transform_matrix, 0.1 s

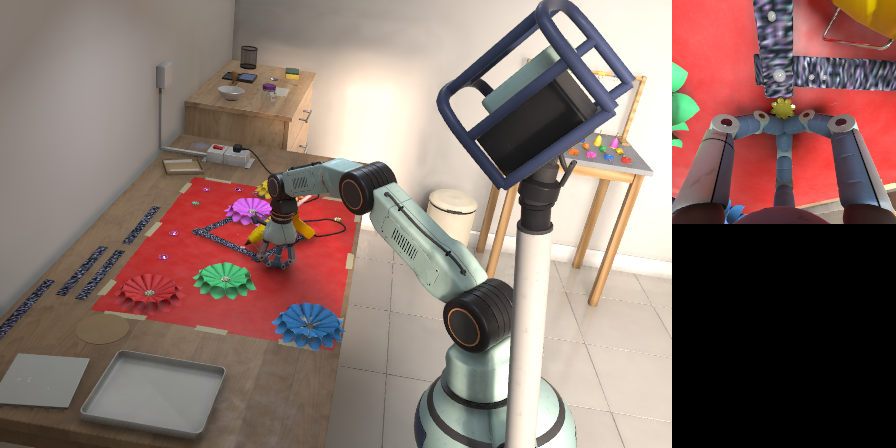R 449 -468 750, 1 0 -100, -84 -55 -1, 0, tips 0 -7 133, 7 4 133, -6 4 132. Base. Camera 222 1124 1722, 4 -89 -45, -99 -11 13
matrix: 0.549 -0.836 0.009 0.449 -0.836 -0.549 -0.004 -0.468 0.008 -0.006 -1.000 0.750; gripper: 0.000; thumb: 0.000 -0.007 0.133; index: 0.007 0.004 0.133; middle: -0.006 0.004 0.132
base: 0.000 0.000 0.000

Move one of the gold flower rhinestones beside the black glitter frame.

matrix: 0.549 -0.836 0.010 0.451 -0.836 -0.549 -0.004 -0.469 0.009 -0.006 -1.000 0.750; thumb: 0.000 -0.005 0.131; index: 0.004 0.002 0.131; middle: -0.003 0.002 0.130
